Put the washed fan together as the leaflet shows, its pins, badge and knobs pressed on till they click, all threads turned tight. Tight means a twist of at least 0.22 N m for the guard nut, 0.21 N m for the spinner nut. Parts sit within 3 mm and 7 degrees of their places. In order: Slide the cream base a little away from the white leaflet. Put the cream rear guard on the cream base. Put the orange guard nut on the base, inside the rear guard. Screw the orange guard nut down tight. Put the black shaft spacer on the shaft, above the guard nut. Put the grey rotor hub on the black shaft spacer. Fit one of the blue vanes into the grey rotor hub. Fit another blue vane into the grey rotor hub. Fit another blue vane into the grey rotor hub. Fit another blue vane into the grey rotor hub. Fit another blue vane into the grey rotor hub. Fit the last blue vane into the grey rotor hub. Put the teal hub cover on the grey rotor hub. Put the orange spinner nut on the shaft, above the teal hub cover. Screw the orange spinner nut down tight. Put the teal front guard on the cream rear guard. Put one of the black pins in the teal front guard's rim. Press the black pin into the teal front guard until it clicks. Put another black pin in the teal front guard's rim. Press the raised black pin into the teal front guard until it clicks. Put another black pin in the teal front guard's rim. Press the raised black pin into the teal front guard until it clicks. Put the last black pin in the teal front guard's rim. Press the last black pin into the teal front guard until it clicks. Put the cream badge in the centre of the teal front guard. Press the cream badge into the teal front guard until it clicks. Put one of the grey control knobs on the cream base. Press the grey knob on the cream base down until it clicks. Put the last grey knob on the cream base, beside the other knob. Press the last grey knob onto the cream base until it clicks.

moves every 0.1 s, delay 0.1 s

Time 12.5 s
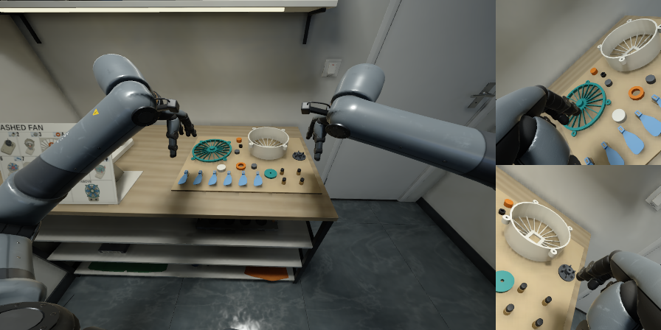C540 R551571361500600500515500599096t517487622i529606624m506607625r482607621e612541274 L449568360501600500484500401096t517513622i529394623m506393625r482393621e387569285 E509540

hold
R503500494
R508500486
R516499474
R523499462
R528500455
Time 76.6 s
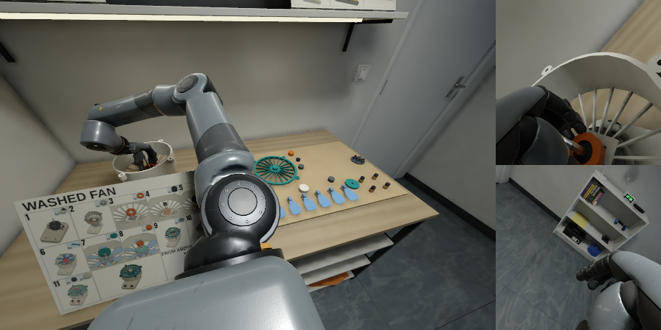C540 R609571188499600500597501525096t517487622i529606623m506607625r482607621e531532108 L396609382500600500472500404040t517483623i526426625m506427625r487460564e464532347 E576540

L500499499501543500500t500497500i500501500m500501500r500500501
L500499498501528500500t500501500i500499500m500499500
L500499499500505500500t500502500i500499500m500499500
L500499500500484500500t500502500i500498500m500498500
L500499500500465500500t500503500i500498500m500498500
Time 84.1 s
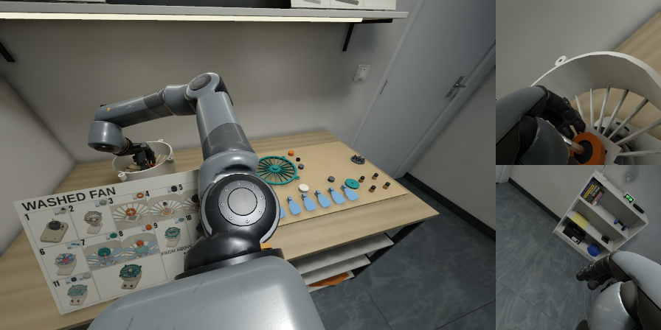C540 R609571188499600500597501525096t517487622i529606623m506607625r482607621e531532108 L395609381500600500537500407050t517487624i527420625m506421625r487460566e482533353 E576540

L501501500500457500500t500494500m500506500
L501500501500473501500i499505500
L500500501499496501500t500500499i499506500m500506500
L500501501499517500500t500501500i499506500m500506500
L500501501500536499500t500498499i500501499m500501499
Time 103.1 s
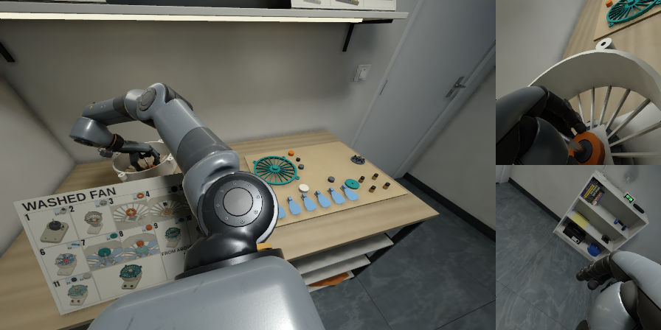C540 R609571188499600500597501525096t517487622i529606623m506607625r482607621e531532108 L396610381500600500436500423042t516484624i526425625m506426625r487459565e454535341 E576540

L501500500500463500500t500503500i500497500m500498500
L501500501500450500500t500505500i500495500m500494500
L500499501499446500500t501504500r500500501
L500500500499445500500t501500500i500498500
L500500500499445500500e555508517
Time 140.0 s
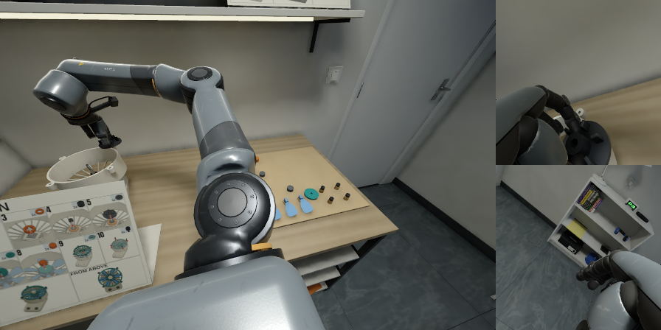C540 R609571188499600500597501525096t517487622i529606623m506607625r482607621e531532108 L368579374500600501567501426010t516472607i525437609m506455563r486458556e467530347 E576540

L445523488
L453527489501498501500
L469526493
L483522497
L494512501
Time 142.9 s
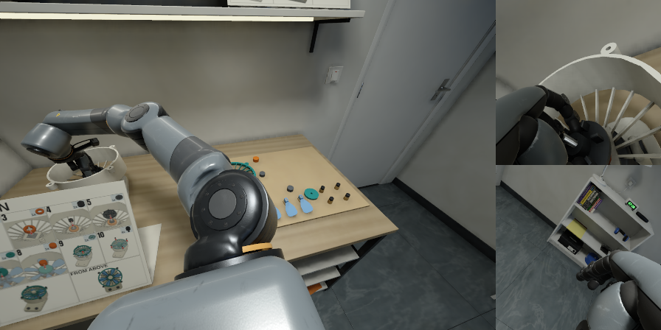C540 R609571188499600500597501525096t517487622i529606623m506607625r482607621e531532108 L347606369499600501570501428014t516475607i526434609m506455563r486458556e445543335 E576540

L500477500t501500500m500501507r500501505
L500470499i500499500m500502507r500500506
L500470499m500500506r500501506
L500475500m500500505r500501505
L500484500m500499504r500501504
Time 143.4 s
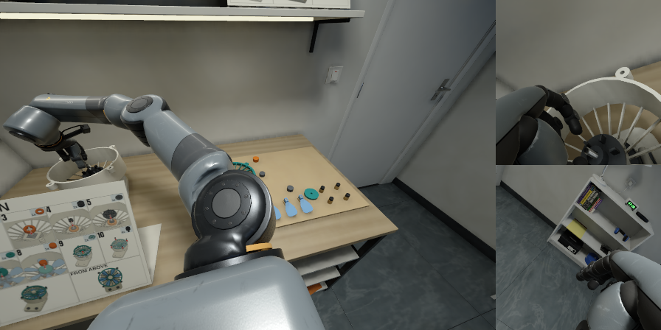C540 R609571188499600500597501525096t517487622i529606623m506607625r482607621e531532109 L347592369499600501570501428014t517475607i526433609m506457572r487459564e447539336 E576540

hold
hold
hold
L500500500t500500502i500498502
Lt500506508i501491510
Lt500519515i502477516
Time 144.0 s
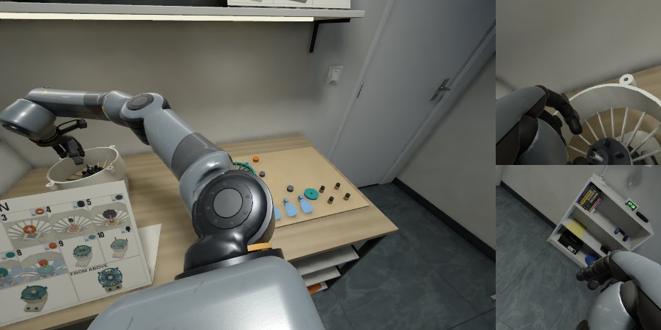C540 R609571188499600500597501525096t517487622i529606623m506607625r482607621e531532108 L347591369499600501570501428017t517477610i526429613m506456575r487460566e447538336 E576540

Lt500529513i503470512
Lt500530506i502476504
Li501487499
Li500494499
Lt500503499
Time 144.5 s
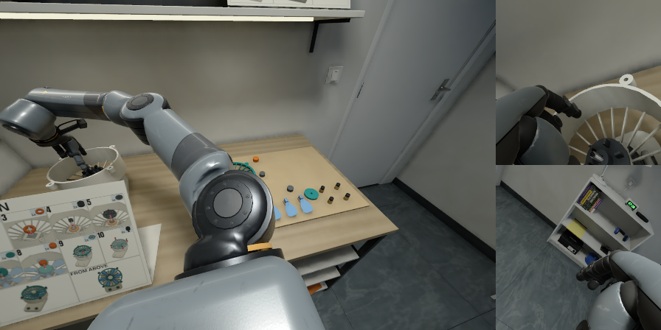C540 R609571188499600500597501525096t517487622i529606623m506607625r482607621e531532108 L347591369499600501570501428069t517512622i529396624m506456575r487460566e447538336 E576540

hold
hold
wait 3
L507493502500499500500t500489502i500503501
L517486503500498500500t500484502i499509501
L534484502500496500500t500483501i499511500
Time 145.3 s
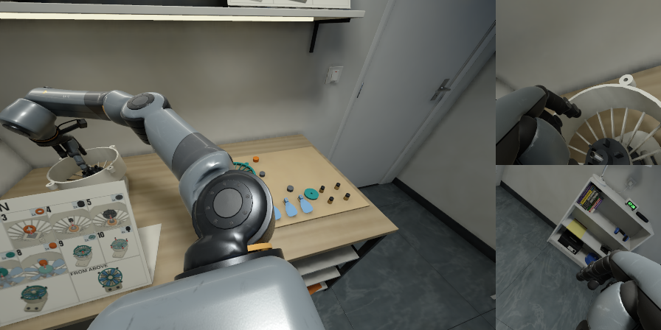C540 R609571188499600500597500525096t517487622i529606623m506607625r482607621e532532108 L349589369499600501570501429063t517507623i529398625m506456575r487460566e451536339 E576540

L548487497500492500500t500487500i499510499
L558493493500485500500t500488500i499509499
L562499488500480500500t500486500i499512500
L562504485499478500500t500484500i499513500e574484513
L561506484499476500500t500489500i499512500e573490506
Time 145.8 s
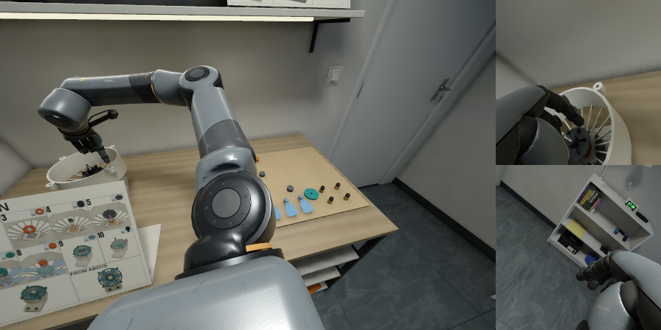C540 R609571188499600500597501525096t517487622i529606623m506607625r482607621e531532108 L376585366498600503586503449031t517484624i527417625m506456575r487460566e485525351 E576540

L561509484499475500500t500493500i499512500
L560510484498476500500t500494500i499512500
L559511484498476500500t500501500i500503500
L558512484499476500500t500494499i499507499m500500498r500500498
L559514483499475500500t500498500i500503500m500500501r500500501
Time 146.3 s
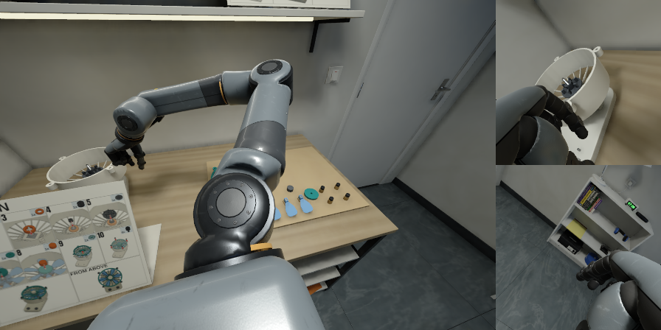C540 R609571188499600500597501525096t517487622i529606623m506607625r482607621e531532108 L408590358496600501599504491014t517475624i525432625m506456575r487460566e523529348 E576540

L558515482498475501500t500498499i500503499m500501500r500500501
L557516482498475501500t500501500i500500501m500500501r500500501
L556517482498476500500t500499500i500502500
L557519481498476500500t501494499i500506499m500500498r500500498
L557520482498478500500t500500501i500501499m500500501r500501500e536526454
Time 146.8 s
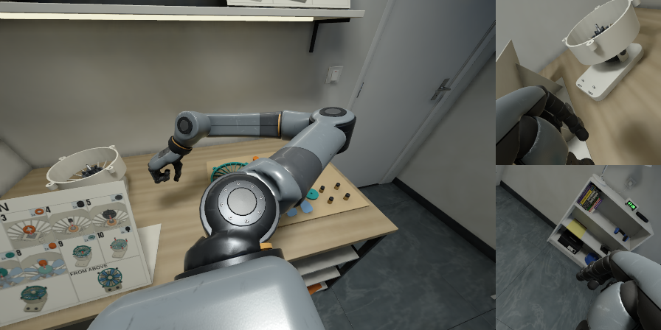C540 R609571188499600500597501525096t517487622i529606623m506607625r482607621e531532108 L439598348494600499594506535009t517472623i525437625m506456575r487460567e553551329 E576540

L557522482499483500500i500497501m500500501r500500501e532515449
L557525483499489500500i500496501m500500501r500500501e527510445
L552527484499494500500t500501500e522506445
L545528486
L531527491
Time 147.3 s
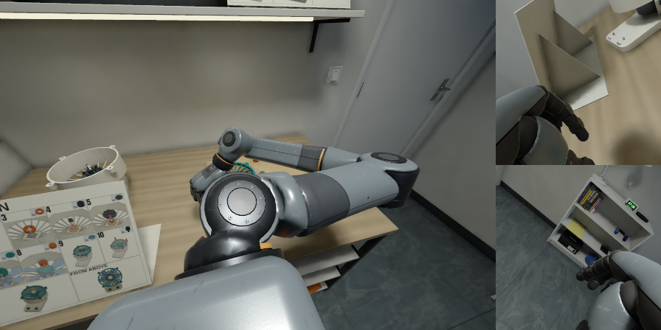C540 R609571188499600500597501525096t517487622i529606623m506607625r482607621e531532109 L468611339493600497583508555010t517472624i525436625m506456575r487460567e566557300 E576540

L518522496
L508513499
hold
hold
hold
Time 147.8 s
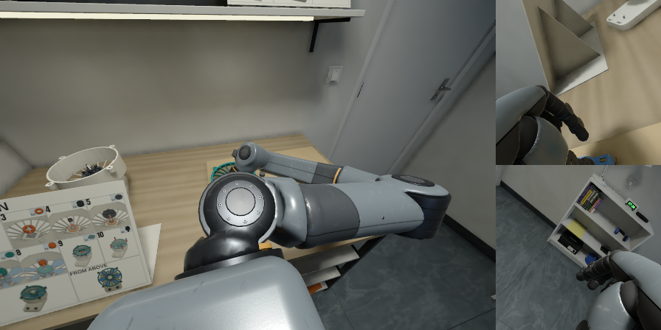C540 R609571188499600500597501525096t517487622i529606623m506607625r482607621e531532108 L475619337494600496583507555010t517472624i525436625m506456575r487460567e567559295 E576540

L500506502
L499513503499500499500
L498518502
L499518501
L500515500
